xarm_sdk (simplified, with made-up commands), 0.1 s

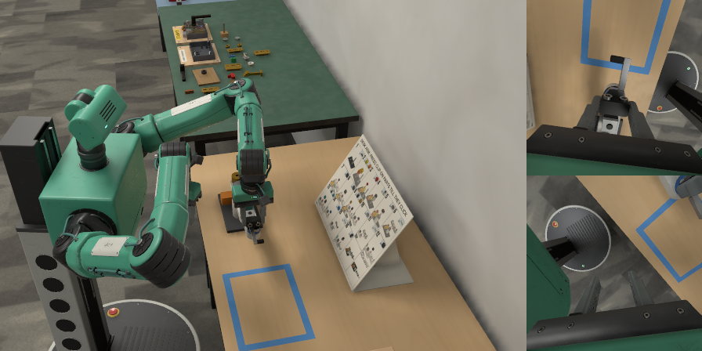R 307 -98 243, 0 1 -100, 96 -30 0, 46. L 497 -24 179, -1 2 -100, -97 -25 0, 43. Base. Camera 607 -1343 1325, -5 80 -60, 100 5 -1
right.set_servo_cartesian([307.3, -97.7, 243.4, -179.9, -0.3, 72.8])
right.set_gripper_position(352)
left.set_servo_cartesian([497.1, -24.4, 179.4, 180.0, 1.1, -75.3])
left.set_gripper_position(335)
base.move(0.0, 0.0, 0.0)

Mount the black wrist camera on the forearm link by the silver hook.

right.set_servo_cartesian([307.3, -97.5, 243.8, -179.9, -0.3, 72.8])
left.set_servo_cartesian([497.5, -23.6, 188.5, 180.0, 1.2, -75.3])
left.set_gripper_position(258)
base.move(0.1, 0.2, 0.0)
